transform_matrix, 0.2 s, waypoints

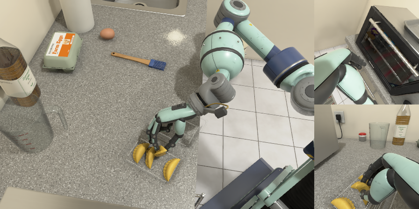R 443 -386 959, 48 31 -82, 67 -73 12, 14, tips 15 34 123, 24 60 125, 7 65 124, -10 41 61. L 567 96 1124, 0 -82 -58, -88 -27 39, 96, tips 15 12 123, 21 -106 124, 4 -106 125, -13 -107 122. Camera 672 -156 1613, -37 -44 -82, -80 59 5
right matrix: 0.558 0.674 0.485 0.443 0.607 -0.729 0.315 -0.386 0.566 0.119 -0.816 0.959; gripper: 0.014; thumb: 0.015 0.034 0.123; index: 0.024 0.060 0.125; middle: 0.007 0.065 0.124; ring: -0.010 0.041 0.061
left matrix: 0.472 -0.882 -0.004 0.567 -0.512 -0.270 -0.815 0.096 0.718 0.386 -0.579 1.124; gripper: 0.096; thumb: 0.015 0.012 0.123; index: 0.021 -0.106 0.124; middle: 0.004 -0.106 0.125; ring: -0.013 -0.107 0.122

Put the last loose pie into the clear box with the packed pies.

right matrix: 0.660 0.642 0.391 0.449 0.611 -0.761 0.218 -0.384 0.438 0.095 -0.894 0.956; gripper: 0.013; thumb: 0.015 0.035 0.123; middle: 0.007 0.066 0.124
left matrix: 0.472 -0.882 -0.003 0.567 -0.511 -0.270 -0.816 0.096 0.719 0.387 -0.578 1.123
